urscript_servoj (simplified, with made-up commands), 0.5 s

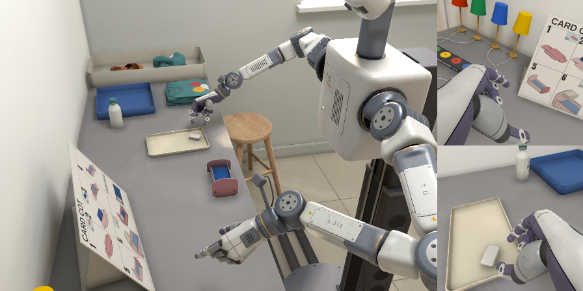R joints -48 75 20 95 109 -14 15, 463 -510 65, 32 55 -77, 86 -51 0, 23, tips 15 20 125, 15 73 125, 6 43 75, -10 40 66, -21 39 59. L joints 33 74 -59 131 4 -55 142, 519 262 164, 54 -54 -64, -71 -70 -1, 56, tips 15 2 124, 15 -95 126, 6 -44 74, -10 -40 66, -22 -39 59. Torso joints 754. Base. Camera 601 970 917, -12 -83 -55, -99 16 -2
right: servoj([-0.8326, 1.3025, 0.3545, 1.6662, 1.9079, -0.2448, 0.2690])
right: rq_move(194)
right: set_thumb([0.015, 0.020, 0.125])
right: set_index([0.015, 0.073, 0.125])
right: set_middle([0.006, 0.043, 0.075])
right: set_ring([-0.010, 0.040, 0.066])
right: set_little([-0.021, 0.039, 0.059])
left: servoj([0.5677, 1.2947, -1.0243, 2.2885, 0.0758, -0.9585, 2.4776])
left: rq_move(106)
left: set_thumb([0.015, 0.002, 0.124])
left: set_index([0.015, -0.095, 0.126])
left: set_middle([0.006, -0.044, 0.074])
left: set_ring([-0.010, -0.040, 0.066])
left: set_little([-0.022, -0.039, 0.059])
set_torso([0.754])
set_base([0.000, 0.000, 0.0000])

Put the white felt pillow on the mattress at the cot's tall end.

right: servoj([-0.5897, 1.3484, 0.0595, 1.6482, 1.9289, -0.1789, 0.2582])
right: set_ring([-0.010, 0.040, 0.067])
left: servoj([0.5678, 1.2941, -1.0247, 2.2886, 0.0753, -0.9603, 2.4770])
left: rq_move(105)
left: set_little([-0.021, -0.039, 0.059])
set_base([0.000, 0.000, 0.0001])
